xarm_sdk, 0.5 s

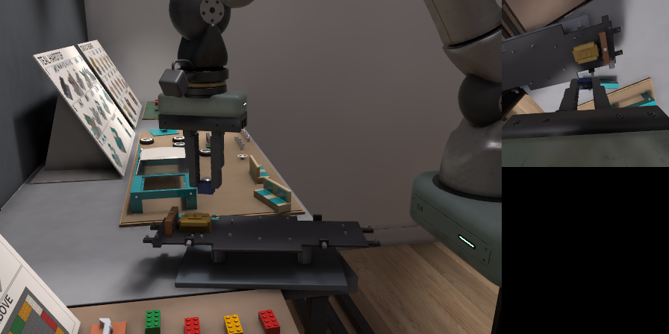R 538 76 116, 0 0 -100, 93 -36 0, 21. Base. Camera 581 687 323, -17 -94 -30, -98 17 0
arm.set_servo_cartesian([537.5, 76.3, 116.1, -180.0, 0.3, 68.6])
arm.set_gripper_position(160)
base.move(0.0, 0.0, 0.0)

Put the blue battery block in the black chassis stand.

arm.set_servo_cartesian([556.1, 140.4, 92.6, -180.0, 0.1, 78.1])
arm.set_gripper_position(0)
